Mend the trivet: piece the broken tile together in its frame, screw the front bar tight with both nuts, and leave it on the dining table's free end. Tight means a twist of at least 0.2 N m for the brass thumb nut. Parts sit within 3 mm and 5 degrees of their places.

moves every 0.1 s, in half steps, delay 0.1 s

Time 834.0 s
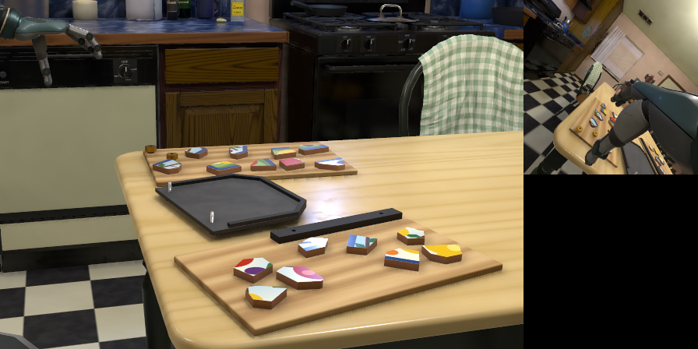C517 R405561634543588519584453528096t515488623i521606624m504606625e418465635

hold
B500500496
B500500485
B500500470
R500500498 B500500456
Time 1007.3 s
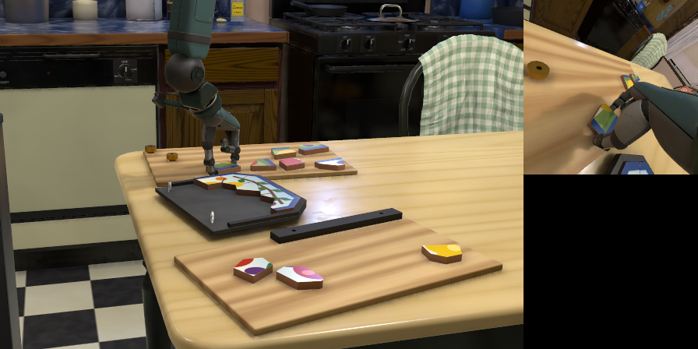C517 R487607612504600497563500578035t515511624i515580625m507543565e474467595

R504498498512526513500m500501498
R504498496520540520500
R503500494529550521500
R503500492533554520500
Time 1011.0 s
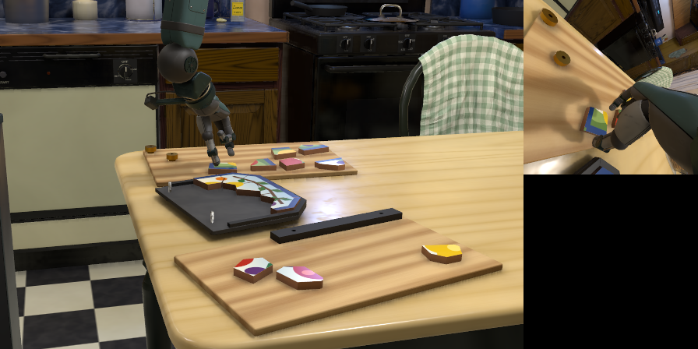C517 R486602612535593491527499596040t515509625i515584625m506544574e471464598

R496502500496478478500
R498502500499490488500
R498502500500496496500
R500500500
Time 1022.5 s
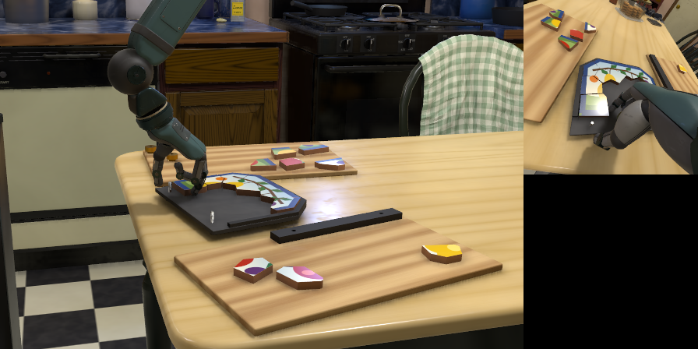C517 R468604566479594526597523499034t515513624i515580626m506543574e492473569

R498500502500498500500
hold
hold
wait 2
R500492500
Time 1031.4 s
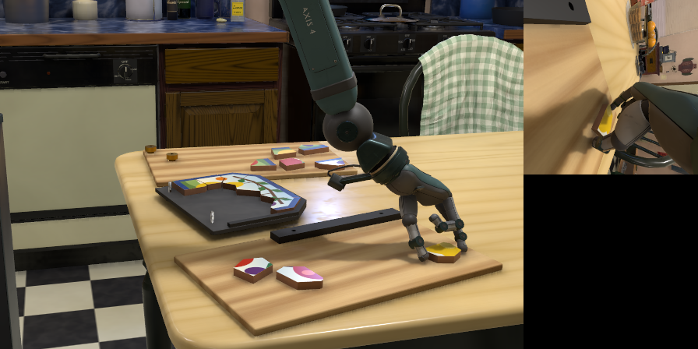C517 R576607505527582450588500548041t515508624i515585625m506544574e497484521

R500486498511510505500
R504474496521520510500
R506468495534534514500t500504500i500496500
R507474493542544513500
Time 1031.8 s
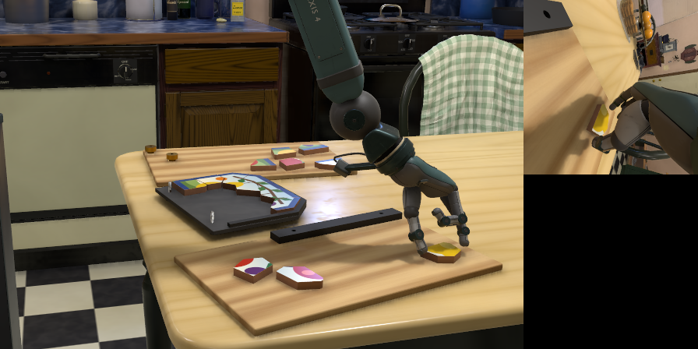C517 R576603505515591460594499534040t515509624i515584625m506543574e499478520

R507486493544550511500t500503500
R505494491543552507500t500505500i500496500m500500499
R503498492543554503500t500500501i500500499m499500500
R501500492542556497500t500499500i500501500m500500501
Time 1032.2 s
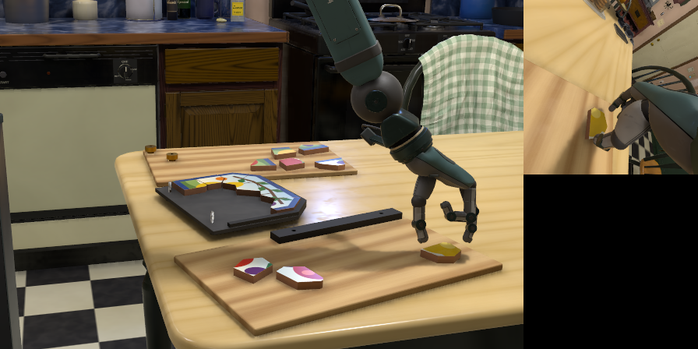C517 R576602505500599489600500496033t515513624i515580625m506543574e498476517

R499500492540556494500m500500501
R497500492539556488500
R497500492538556484500
R495502493536552482500
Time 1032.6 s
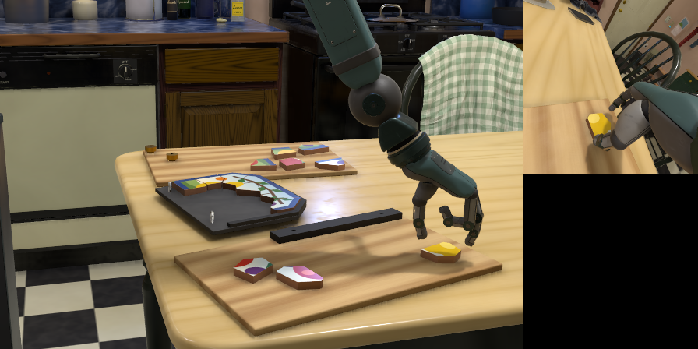C517 R576602504509598517590499456036t515512624i515582625m506543575e498476515

R495502494534546480500
R494504497526534483500
R496502496517522486500
R498500498507510493500
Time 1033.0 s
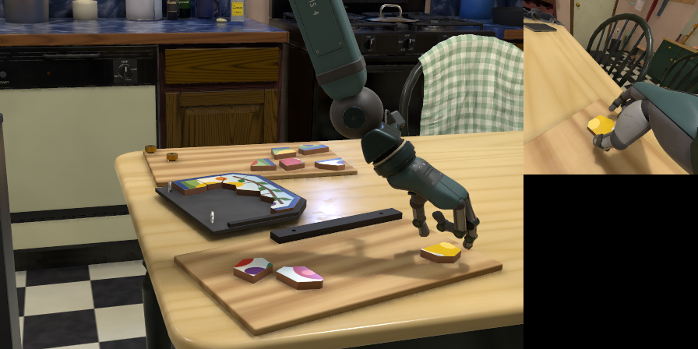C517 R576602504527591531575500434036t515512624i515582625m506543575e497478514

hold
R500500500500500500500
hold
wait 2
R500504500502502498500
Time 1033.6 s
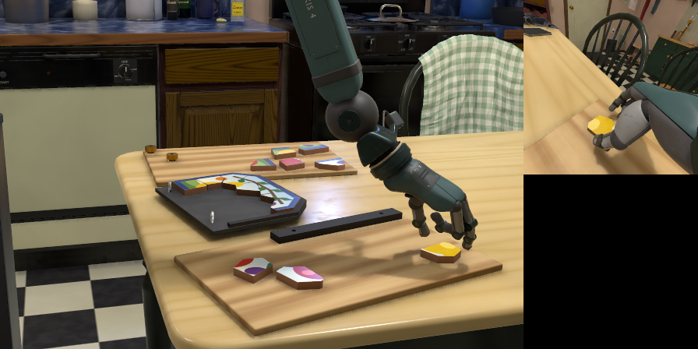C517 R576602504528591531574500433036t515512624i515582625m506543575e497478514

R498510500
R498518498502502498500
R498526498502502498500t500501500i500499500
R498522500502502500500t500506500i500495500m500500499
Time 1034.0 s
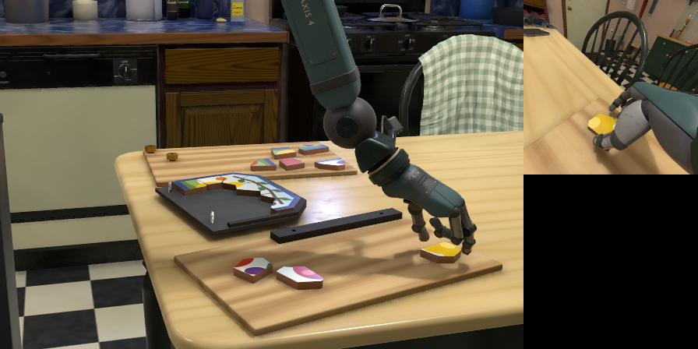C517 R576605504530590532573500431036t515512624i515582625m506543575e496482514

R498514500t500501500i500499500
Rt500506500i500495500
Rt500499500i500501500
Rt500504500i500495500
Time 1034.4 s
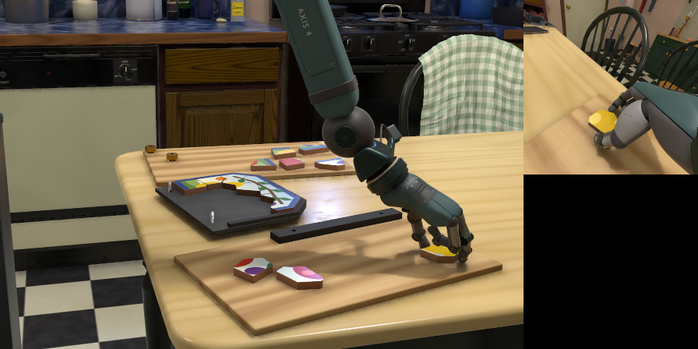C517 R576607504530590532573500431029t515516624i515578626m506543574e496484514

Rt500504500i500495500
hold
Rt500499500i500499500
Rt500504499i500494499
Rt501510498i501489498m500500497
Rt501514498i501487498
Rm500500497
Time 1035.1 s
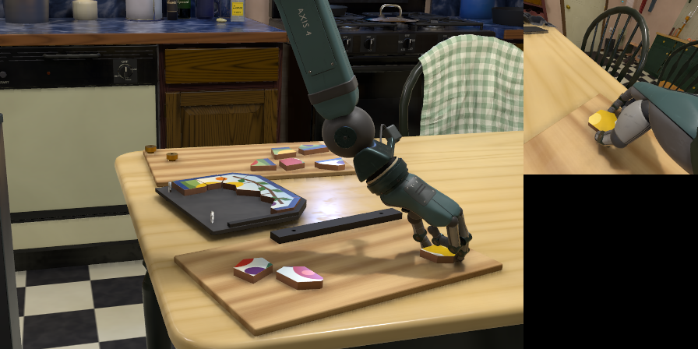C517 R576607504530590532573500431025t515519624i515573625m506543572e496484514

Rt501514498i502487497m500500497
Rt501513498m500500497
Rm500500497
Rm500500497
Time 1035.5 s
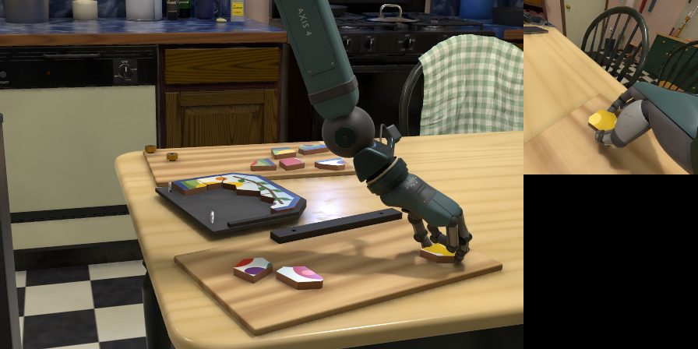C517 R576607504530590532573500431024t515519624i516573625m506543568e496484514

R502500500496496502500
R502500502491488507500m500500497
R504498504479474514500
R506498503470458521500
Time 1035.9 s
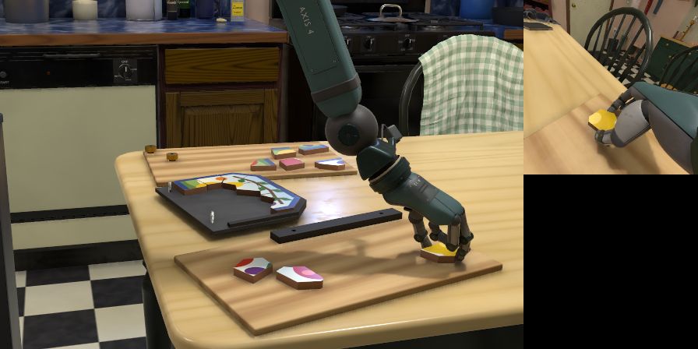C517 R576607504522594528579499439024t516519624i516573625m506544564e496483514

R507498505462448522500m500501499
R505498507460444521500
R503500508459440515500
R503500508459440511500
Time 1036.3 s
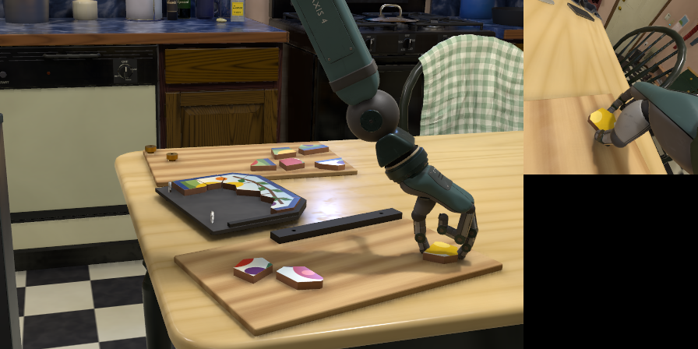C517 R576607504501600504597499475025t516519624i516573625m506544563e497483516

R501500508458442505500
R499500506462448500500
R498498504472464499500
R498494502484480500500
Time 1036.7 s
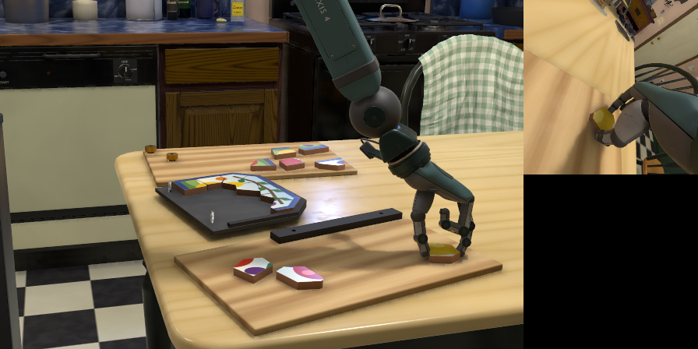C517 R576607505503597477599500511025t516519624i516573625m506544563e497482518

R498476502494492501500
R494456505498496500500
R481446512498496498500
R461450525496492500500
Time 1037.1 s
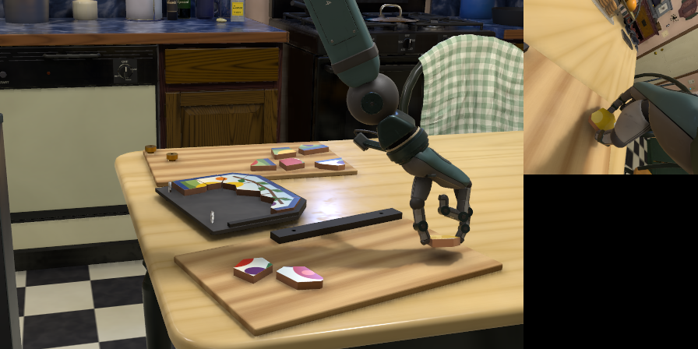C517 R574599506505596474599499517025t516519624i516573625m506544563e499472519

R434468542494488501500
R412488556494484499500
R395500566494482499500
R389500571494480499500
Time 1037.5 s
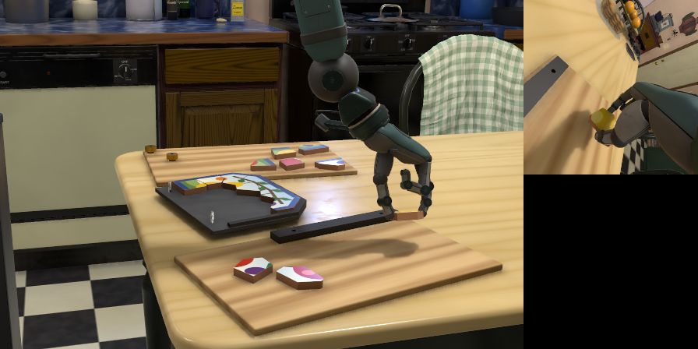C517 R557595517509595470596499527025t516519624i516573625m506544563e501459524

R386502573494480499500
R386502575494478499500
R384502576494476499500
R386502573494474499500
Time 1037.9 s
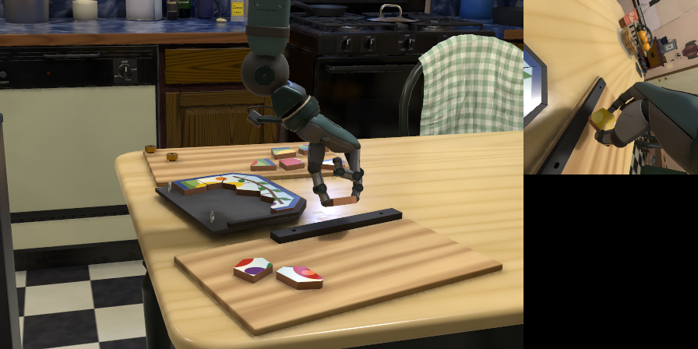C517 R533595532516593468590499543025t516519624i516573625m506544563e501456533

R386502573494472499500
R386502573496470498500
R384504574496468496500
R387504571496466496500
